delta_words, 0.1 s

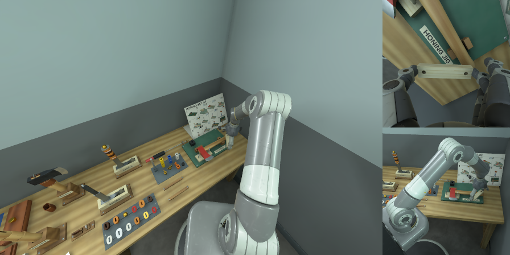R 296 809 623, 1 100 2, 10 -2 99, 124, tips 0 -77 176, 30 95 176, 0 70 178, -30 103 173. Base. Camera 917, 0 73 68, 100 0 0

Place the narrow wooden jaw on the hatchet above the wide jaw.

R left 48 up 4 near 22 tipnear 1 cw 13 close 15t500521502i500500500m500468500r500505497 B500500500
